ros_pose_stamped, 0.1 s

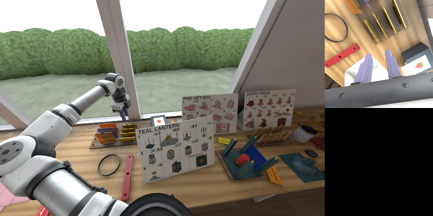R 744 150 234, 0 0 -100, 95 -31 0, 26. Base. Head -7 39. Camera 255 -10 673, 77 -9 -63, -12 -99 0
pose: {position: {x: 0.7440, y: 0.1501, z: 0.2338}, orientation: {x: -0.809, y: -0.588, z: 0.001, w: 0.001}}
gripper: {position: 0.0261}
base: {forward: 0.0000, left: 0.0000, turn_left: 0.000}
head: {pan: -0.122, tilt: 0.679}

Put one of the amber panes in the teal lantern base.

pose: {position: {x: 0.7626, y: 0.2032, z: 0.2178}, orientation: {x: -0.780, y: -0.626, z: 0.001, w: 0.000}}
base: {forward: 0.0000, left: 0.0001, turn_left: 0.000}
head: {pan: -0.124, tilt: 0.679}
